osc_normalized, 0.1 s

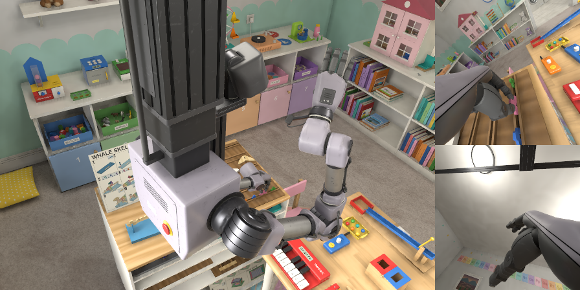R 461 -76 909, 87 49 4, -2 -3 100, 96, tips 15 -12 123, 26 105 124, 5 106 125, -16 106 122, -40 102 103. L 624 238 44, 4 -1 -100, -99 -12 -4, 1, tips 15 -33 124, 21 -55 125, 5 -43 73, -11 -40 65, -27 -38 59. Base. Camera -365 -600 1388, 48 60 -64, 79 -62 2

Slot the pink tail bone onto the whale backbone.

[0.000, 0.000, 0.000, 0.000, 0.000, 0.000, -1.00, 0.000, 0.000, 0.000, 0.000, 0.000, 0.000, 0.000, 0.000, 0.000, 0.000, 0.000, 0.000, 0.000, 0.000, 0.000, 0.000, 0.000, 0.000, 0.000, 0.000, 0.000, 1.00, 0.001, -0.008, 0.001, 0.000, 0.006, 0.000, 0.000, 0.000, 0.000, 0.000, 0.000, 0.000, 0.000, 0.000, 0.000, 0.000, 0.000, 0.000]
